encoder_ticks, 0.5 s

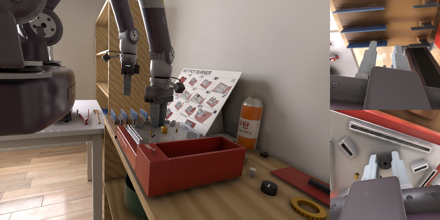R joints -38 44 16 89 0 31 -80, 404 83 77, 0 1 -100, 88 47 1, 25. L joints 21 20 14 123 -1 23 -35, 349 301 150, -1 0 -100, -26 -97 0, 30. Torso joints 725. Base. Camera 158 -492 262, 41 88 -22, 91 -41 7
1613,2547,2227,3060,2053,2400,1134,25,2286,2272,2211,3446,2037,2315,1651,30,725,0,0,2048

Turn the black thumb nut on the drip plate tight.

1613,2545,2233,3054,2052,2408,1850,20,2286,2271,2211,3447,2037,2314,1652,30,725,0,0,2048
